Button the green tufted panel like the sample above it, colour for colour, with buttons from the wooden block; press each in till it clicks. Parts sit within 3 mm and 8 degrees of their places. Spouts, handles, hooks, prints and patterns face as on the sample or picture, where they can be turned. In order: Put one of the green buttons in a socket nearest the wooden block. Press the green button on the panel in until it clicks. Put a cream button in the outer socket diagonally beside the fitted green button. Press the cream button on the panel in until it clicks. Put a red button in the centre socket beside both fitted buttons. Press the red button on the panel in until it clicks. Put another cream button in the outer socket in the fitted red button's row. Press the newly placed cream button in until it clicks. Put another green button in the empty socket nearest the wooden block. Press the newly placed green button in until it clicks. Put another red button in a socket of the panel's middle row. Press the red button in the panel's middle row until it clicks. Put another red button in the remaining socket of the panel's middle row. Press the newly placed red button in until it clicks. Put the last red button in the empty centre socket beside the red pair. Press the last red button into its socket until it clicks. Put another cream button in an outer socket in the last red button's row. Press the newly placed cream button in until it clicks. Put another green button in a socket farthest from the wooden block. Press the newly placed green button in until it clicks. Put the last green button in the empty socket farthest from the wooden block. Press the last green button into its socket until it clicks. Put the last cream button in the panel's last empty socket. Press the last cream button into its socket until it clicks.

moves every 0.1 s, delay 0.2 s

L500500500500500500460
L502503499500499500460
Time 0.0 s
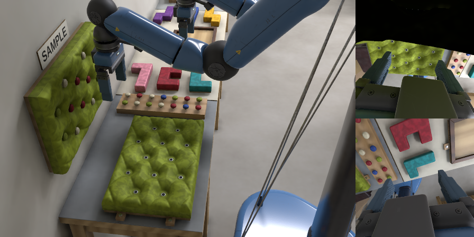C538 R502670577500600500525500597094e573636550 L448657476500600500526500597094e521622452

L504508497500499500460
L509518493500497500500
L514527489500495500460
L519536485500493500461
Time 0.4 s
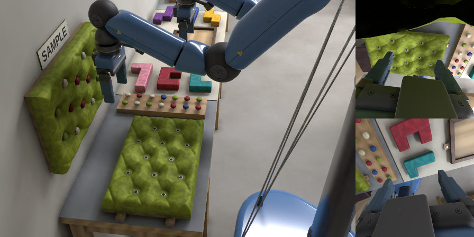C538 R502670577500600500525500597094e573636550 L451663474500600500522500598067e524624451

L522542482500492500500
L524545481500492500500
L524545482500492500500
L522542483500492500500
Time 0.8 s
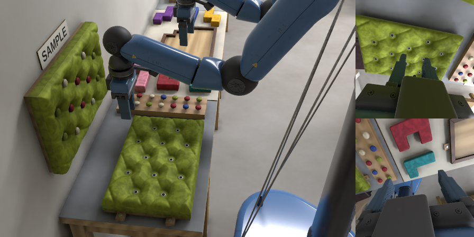C538 R502670577500600500525500597094e573636550 L460679467500600500512500599035e536631446

L520538485500493500500
L515529489500494501500
L509519493500496501500
L505510496
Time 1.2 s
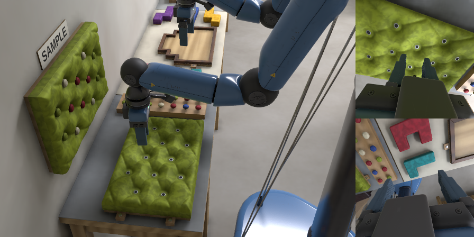C538 R502670577500600500525500597094e573636550 L469696460500600500500500600035e546636442

hold
hold
hold
hold
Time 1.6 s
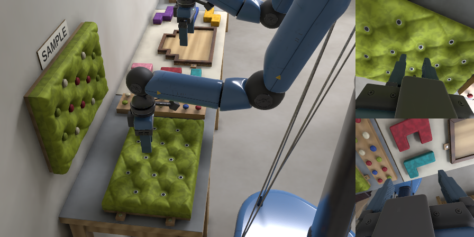C538 R502670577500600500525500597094e573636550 L469698460500600500500500600035e547637441

B500499500
B503492497
B508480491
B513467486
B516457482
B519449478
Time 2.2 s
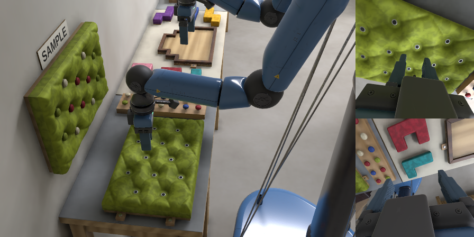C538 R503669583500600501527499596094e574636559 L468698466500600501501499600035e545637451

B520444476
B520443476
B519447477
B517453479
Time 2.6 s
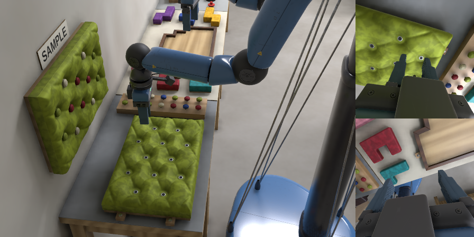C538 R509671621500600500535500594094e578636587 L465698507500600500509500600035e541637481

B514462483
B510472488
B506485493
hold
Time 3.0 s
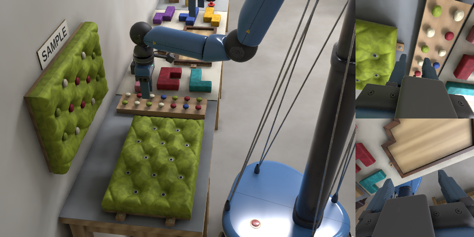C538 R515671643500600500539500592094e582636607 L466698532500600500514500599035e540637503

hold
hold
hold
hold
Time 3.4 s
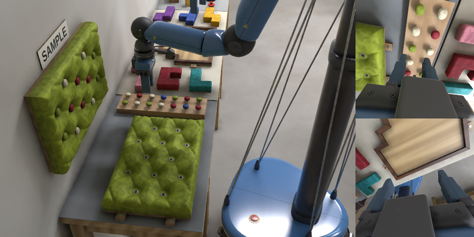C538 R515670645500600500540500592094e582636608 L465698534500600500515500599035e540637505

hold
hold
hold
hold
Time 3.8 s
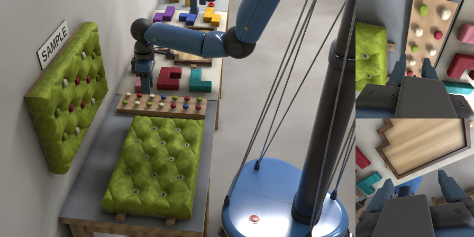C538 R516671646500600500540500592094e582636608 L465698535500600500515500599035e540637505

hold
L500512498
L500525498
L500530498
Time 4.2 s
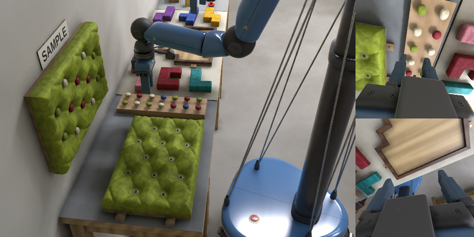C538 R516670645500600500540500592094e582636608 L465700534500600500515500599035e540636505

L499528498
L500521498
L500513498
L500507499
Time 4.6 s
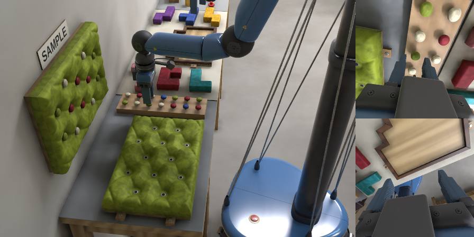C538 R516671646500600500540500592094e582636608 L465711534500600500515500599035e538636505

L500504500
hold
hold
L500500500500500500465
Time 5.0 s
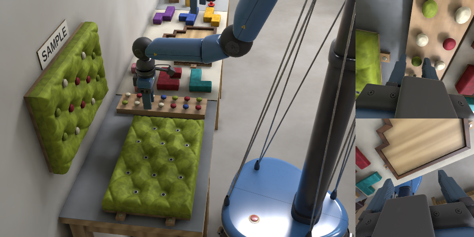C538 R516670645500600500540500592094e582636608 L465714533500600500515500599035e538636505

hold
hold
hold
hold
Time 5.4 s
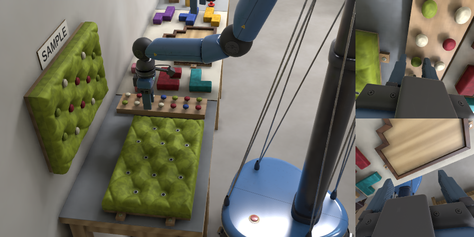C538 R516670646500600500540500592094e582636608 L465714533500600500515500599027e538636505

hold
L500498500
L500490500
L501481499
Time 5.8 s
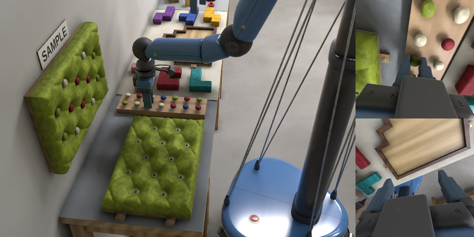C538 R515671646500600500540500592094e582636608 L465714533500600500515500599021e538636505

L503473495
L508469490
L515475480
L521485470
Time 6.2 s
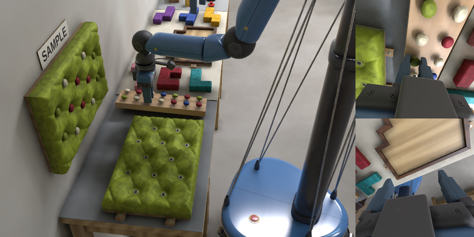C538 R515671645500600500540500592094e582636608 L467704531500600500515500599021e542637503

L527494462
L530501457
L531503455
L530502457
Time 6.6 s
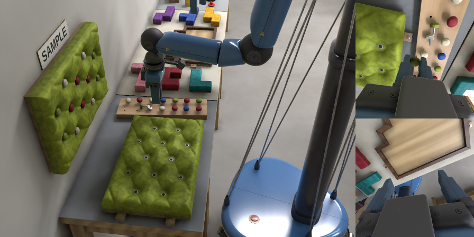C538 R516670645500600500540500592094e582636608 L479700513500600501515499599021e556640497

L527504461
L524507467
L517510476
L510512486
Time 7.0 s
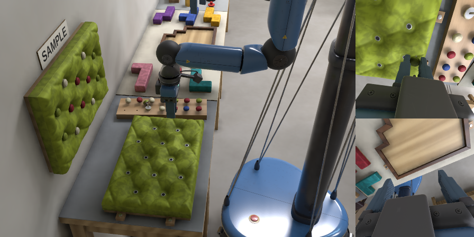C538 R516670645500600500540500592094e582636608 L491703497500600501515499599021e570641494

L504509493
hold
hold
hold
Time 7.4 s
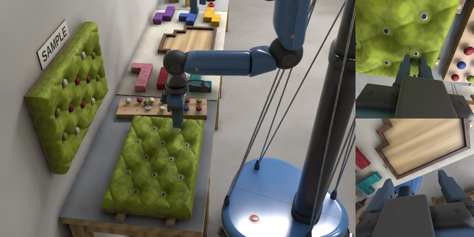C538 R515670645500600500540500592094e582636608 L492706494500600500515500599021e572641494

hold
hold
L500499501
hold
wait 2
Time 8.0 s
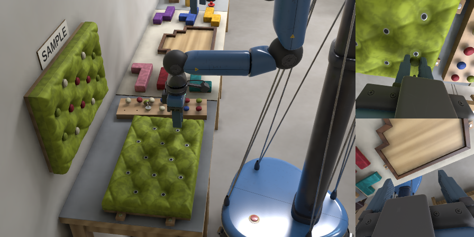C538 R516670645500600500540500592094e582636608 L492705494500600500515500599021e572641494

L501503500
L502506500
L501507500
L500506500
L500506500
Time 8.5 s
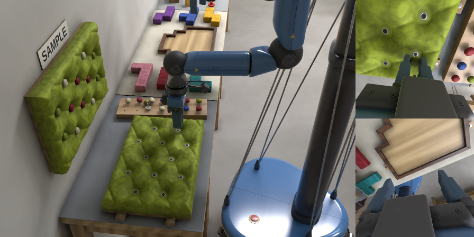C538 R516670645500600500540500592094e582636608 L493708495500600500515500599021e572641494

L500506500
hold
hold
hold
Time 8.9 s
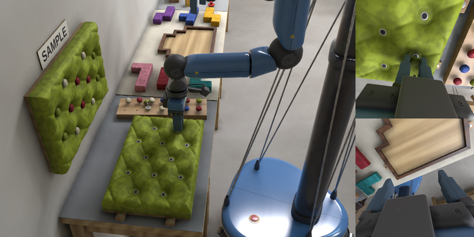C538 R516670645500600500540500592094e582636608 L493710494500600500515500599021e572641494

L500500500500500500511
hold
hold
hold
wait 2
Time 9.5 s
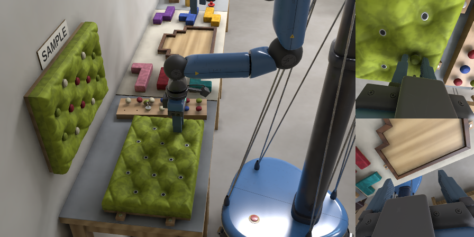C538 R516670645500600500540500592094e582636608 L492710494500600500515500599032e572641494

L501500500500500500468
hold
hold
hold
hold
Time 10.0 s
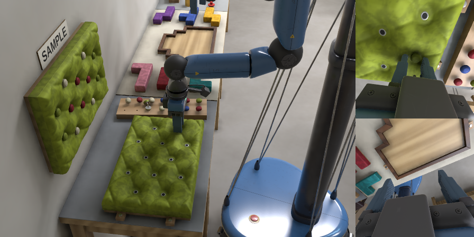C538 R516670645500600500540500592094e582636608 L493710494500600500515500599015e572641494

hold
L499501500
L497505501
L497508502
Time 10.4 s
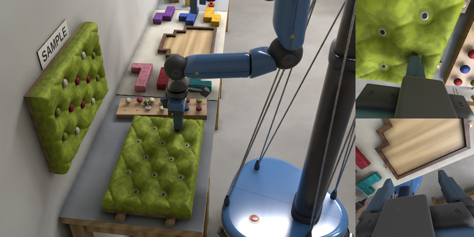C538 R516670645500600500540500592094e582636608 L492710494500600500515500599000e572641494

L498511501
L498512501
hold
hold
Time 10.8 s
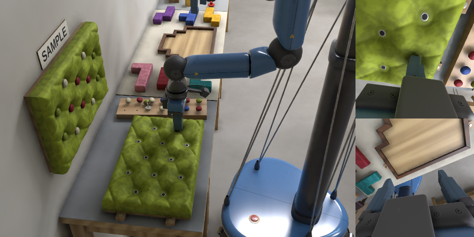C538 R517670645500600500540500592094e582636608 L492711495499600500515500599000e571641494

L498500501
L498490502501500500530
L496487503501501501500
L495490506501502502500
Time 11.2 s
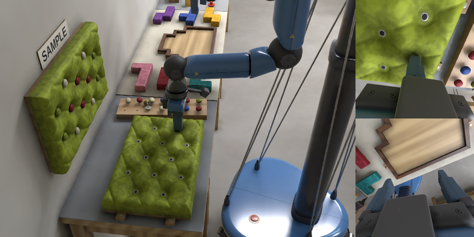C538 R515671645500600500540500592094e582636608 L491709495500600500515500599000e571641494

L489491512503505503500
L482490518504508505500
L473489526505510507500
L465489532506512508500
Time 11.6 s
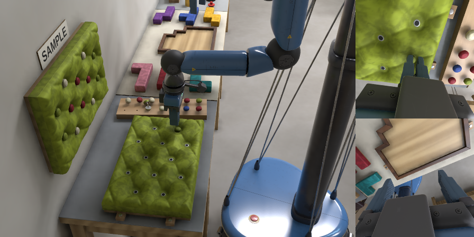C538 R516670646500600500540500592094e582636608 L488705499496600503521498598023e569641494

L461492536506513508500
L460495538507513508500
L460499539507513509500
L461502538507513509500
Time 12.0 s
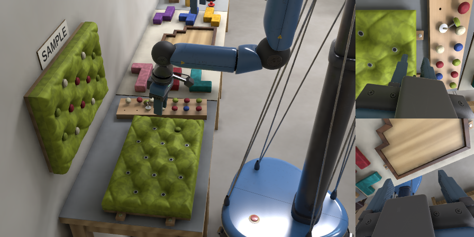C538 R515670645500600500540500592094e582636608 L470701515485598515541492591030e558641495

L463507536507513509500
L466510532506513509500
L472512526505511508500
L479511519505508506500
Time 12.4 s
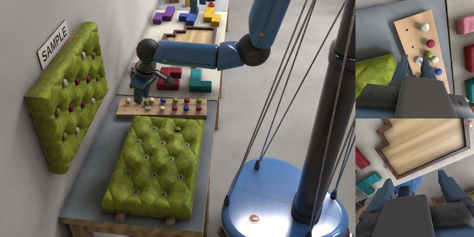C538 R516670645500600500540500592094e582636608 L454704531477593528559491580030e545638499

L487508512504506504500
L493505507502504503500
hold
L500501500
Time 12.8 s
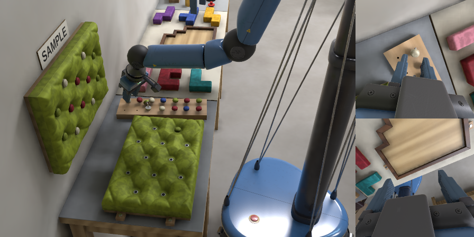C538 R515670645500600500540500592094e582636608 L447708538474590535568491573030e538637500

hold
hold
L499505502
L498509504
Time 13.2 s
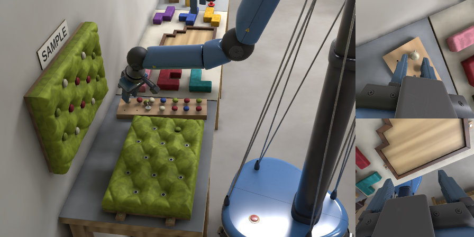C538 R516670645500600500540500592094e582636608 L447708538474590535568491573030e538636500

L497510504
L497509503
L498507503
L499505502
